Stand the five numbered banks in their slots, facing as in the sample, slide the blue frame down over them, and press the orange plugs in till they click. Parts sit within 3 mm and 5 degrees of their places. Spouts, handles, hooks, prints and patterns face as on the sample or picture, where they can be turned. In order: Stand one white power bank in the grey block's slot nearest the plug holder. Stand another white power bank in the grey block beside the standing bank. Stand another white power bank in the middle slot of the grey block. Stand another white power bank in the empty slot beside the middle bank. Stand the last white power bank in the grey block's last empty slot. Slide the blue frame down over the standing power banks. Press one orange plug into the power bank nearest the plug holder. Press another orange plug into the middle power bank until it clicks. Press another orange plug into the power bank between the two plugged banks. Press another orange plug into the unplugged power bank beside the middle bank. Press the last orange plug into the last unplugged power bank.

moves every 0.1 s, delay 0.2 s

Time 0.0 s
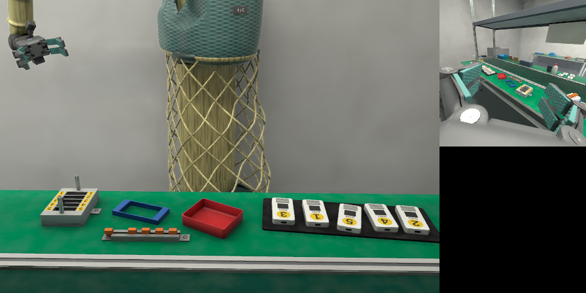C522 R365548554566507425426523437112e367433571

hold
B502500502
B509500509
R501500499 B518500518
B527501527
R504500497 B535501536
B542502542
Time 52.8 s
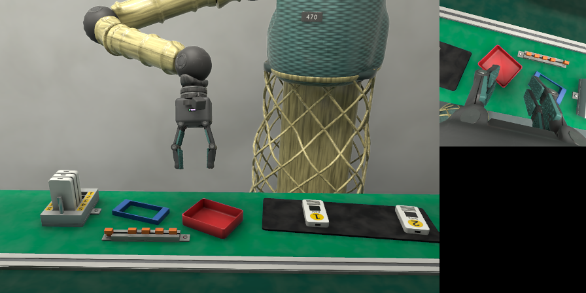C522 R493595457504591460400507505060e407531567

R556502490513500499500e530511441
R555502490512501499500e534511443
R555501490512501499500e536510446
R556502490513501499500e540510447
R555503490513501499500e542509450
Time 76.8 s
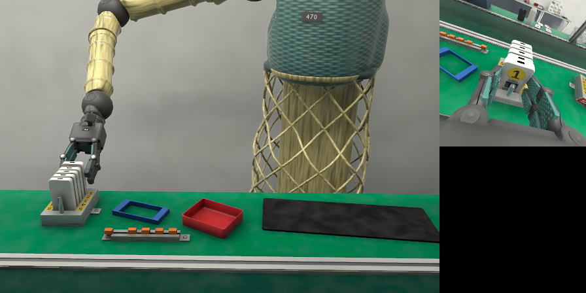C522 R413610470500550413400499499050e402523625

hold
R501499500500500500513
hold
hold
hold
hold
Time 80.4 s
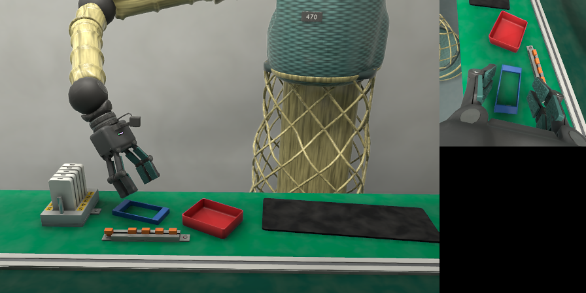C522 R456608453552583478462499408072e402517576

R504502499
R502500499500499500500
R500500500
hold
hold
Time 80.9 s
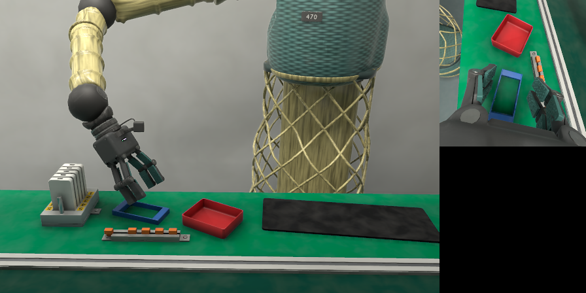C522 R457609452554582480466500406072e402518574

hold
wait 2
R500500501
hold
R501500500
hold
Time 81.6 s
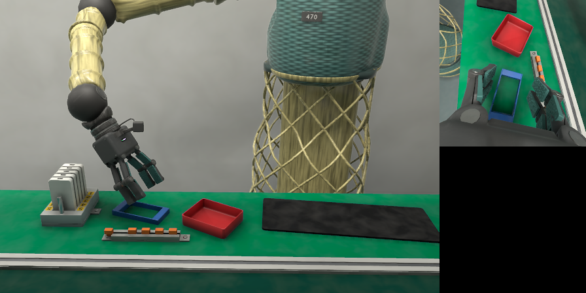C522 R457609453554582480466500406072e402518574

hold
hold
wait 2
R497506501
R495513502500499500500
R496519502
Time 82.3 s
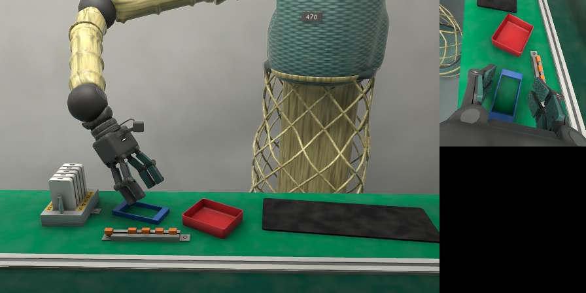C522 R456610453554582480466500406072e402519574

R498521501
R500519500
R501513500
R500506500
hold
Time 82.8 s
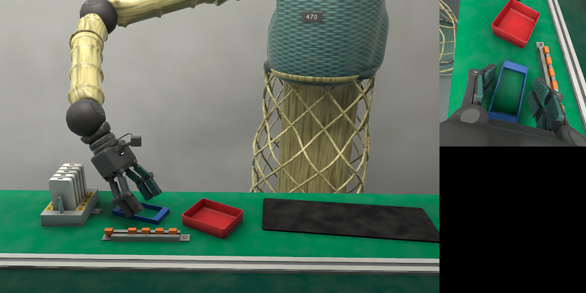C522 R455620453554582481467500406072e404523572

hold
R501499500500500500476
hold
hold
hold
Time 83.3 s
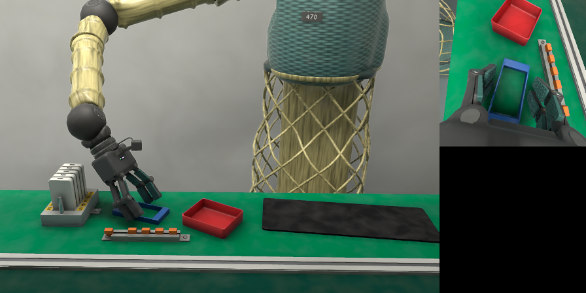C522 R455621453554582481467500406059e404523572

hold
hold
R501492500
R501482500
R500467500e495487508
R500455500e494484510
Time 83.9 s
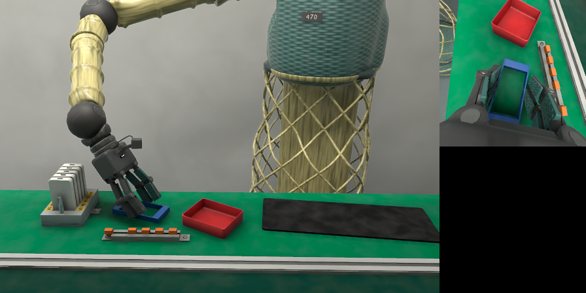C522 R455616453554582481466500406058e403521573

R498452500501502501500e494481510
R496455500502505501500
R490465500502509502500
R485475501503512502500
R481484501503515503500
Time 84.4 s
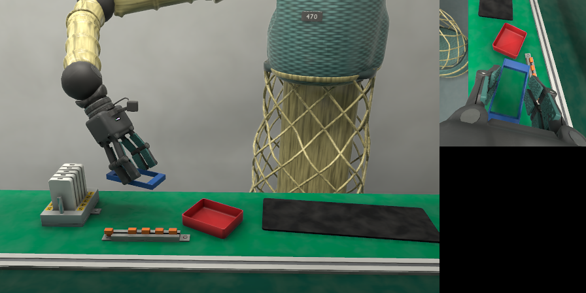C522 R452593453549584477456501410058e400511579

R479490500502517503500
R478494500502519503500
R478495500502519503500
R479497501501519503500
R478497501500519502500
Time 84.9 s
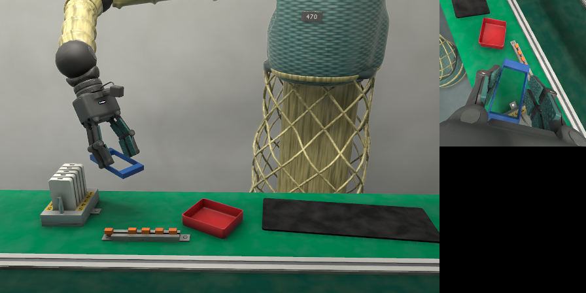C522 R441589453537587467431502427058e398505586

R478497501499519502500
R478498501499519502500e499500512
R479498500498519501500e499500512
R479499500498519500500e499498511
R478499501497518500500
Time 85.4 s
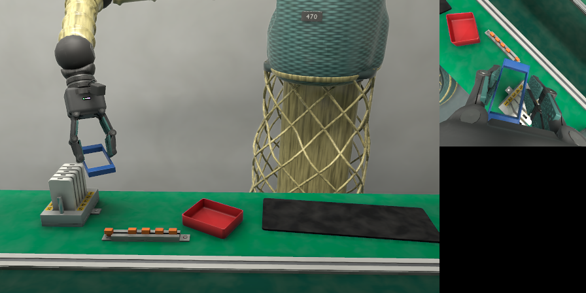C522 R428588454520587456410499457058e397503593

R478500501496518500500
R481502501496517499500
R483504501496515499500
R486504500497512499500
R489503500497510499500
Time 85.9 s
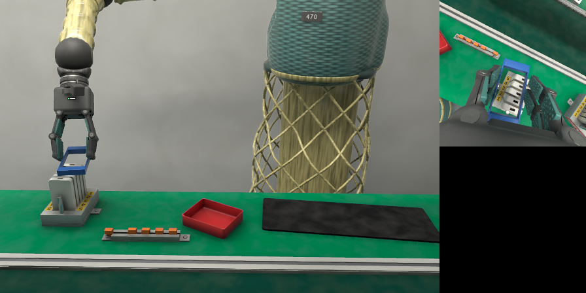C522 R416589454504583445400499491058e397503599

R493502500498506500500
R496500500499503500500
R499499500499502500500
hold
hold
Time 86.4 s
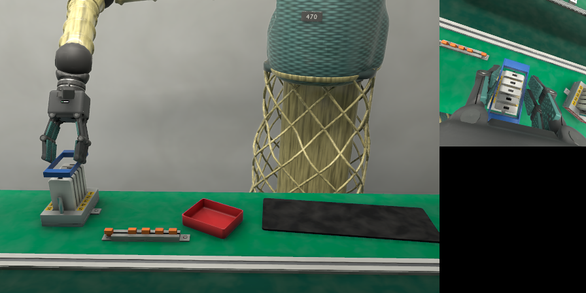C522 R413590454500582443400500499058e397503600

hold
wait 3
R498504500499500500500
R497509500
R498512500499499500500
R499513500
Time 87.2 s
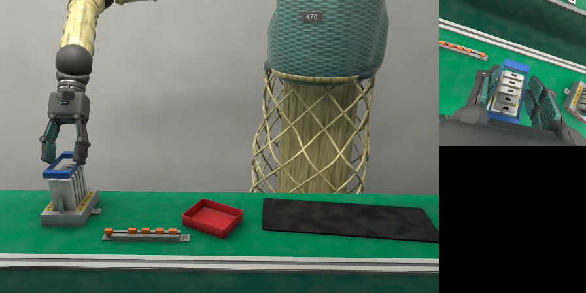C522 R412592454500581442400500499058e397504600

R500515500
R501517500e501509497
R501516500
R500514501
R500507500
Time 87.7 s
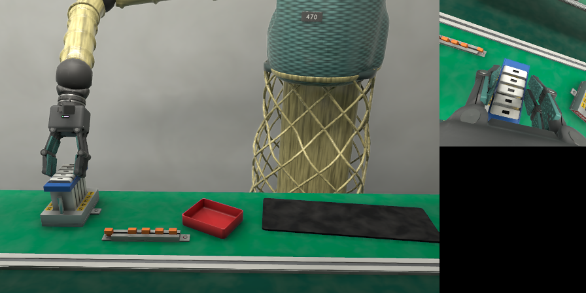C522 R412601454501581441400500499058e397507598

hold
hold
R501500500500500500513
hold
hold
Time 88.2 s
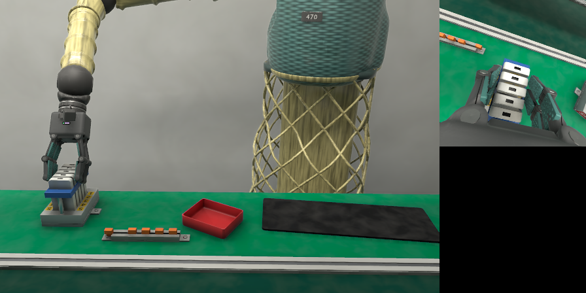C522 R412603454501581441400500499069e397508598

hold
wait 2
R500492500
R501483500
R502473499500501500500
R504469499501503500500
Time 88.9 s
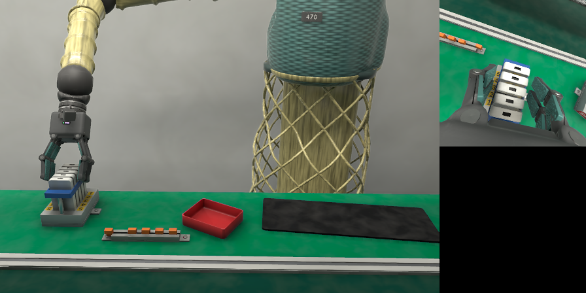C522 R412601454501581441400500499071e397507599

R509474496502507499500
R514483493504511497500
R520492490506514497500
R522498489506516497460e502506476
R524502489506517498460
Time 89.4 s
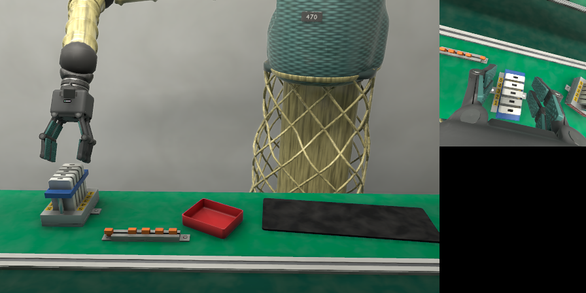C522 R418588451494584446401503515071e397504595

R523504490506518498460
R523504489505519498474
R523505489504519499500
R523505489503518500500
R523505490503518500500
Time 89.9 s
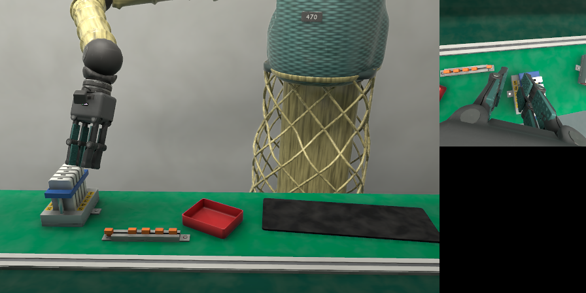C522 R429590446483589458411504545029e400507578

R524506490503519501500e511511464
R524506489503519501500e512513465
R524507490502518501500
R523506490501518502500
R523507489501519503500
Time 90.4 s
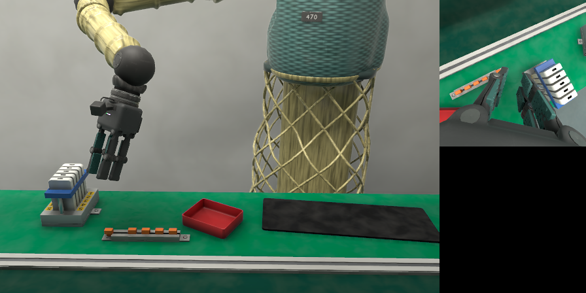C522 R441593440470591471432501573029e405513559

R523508489501519504500
R523510489500518504500
R523511490499518504500
R523513491499518505500e523518468
R523515490498518506500
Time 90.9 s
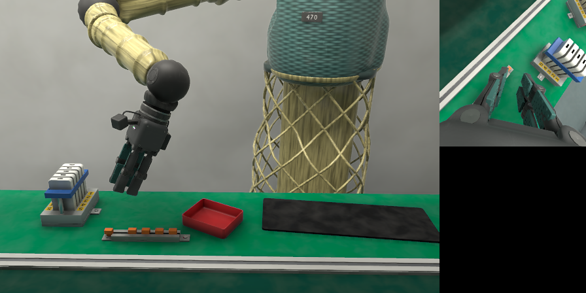C522 R454598434456589485462497593029e416519540

R521517490498516506500
R519517492498514505500
R515515494498512504500
R512513495498509504500
R508509496499506503500
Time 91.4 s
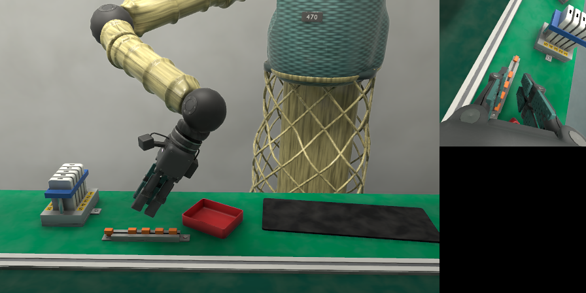C522 R465607429445584497493499600029e429528525

R505504498
R502501499499501500500
hold
R500500500500500500500
hold
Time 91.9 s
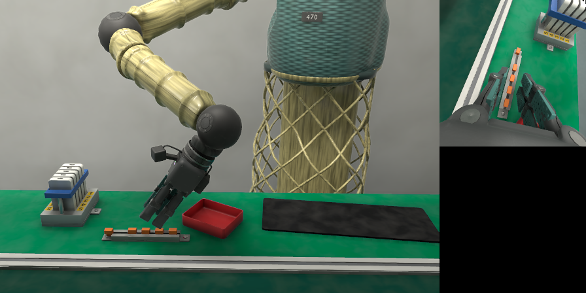C522 R468610428443582500501500600029e432530522

hold
hold
hold
hold
R499504501500500500492
R498508501500499500500
